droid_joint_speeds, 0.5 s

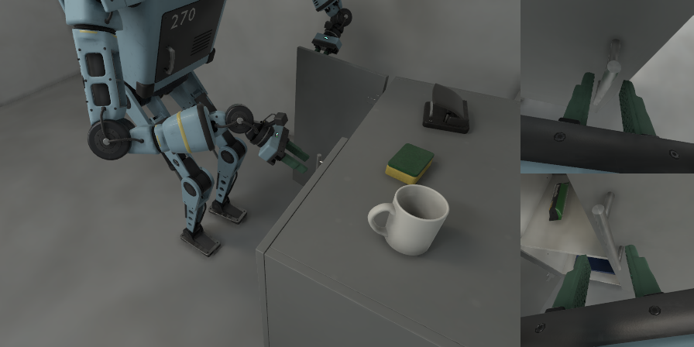R joints 37 26 -42 108 2 -49 31, 521 -109 721, 74 30 -60, 37 -93 -1, 40. L joints 100 84 -126 81 -33 68 38, 268 486 720, -17 -71 -68, -97 23 0, 30. Torso joints 403. Camera 804 -714 1275, -43 61 -66, 84 54 -4

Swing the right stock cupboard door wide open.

[0.18, -0.18, -0.05, -0.47, 0.04, 0.19, -0.06, 0.73, 0.00, 0.00, 0.00, 0.00, 0.00, 0.00, 0.00, 0.73, 0.000]
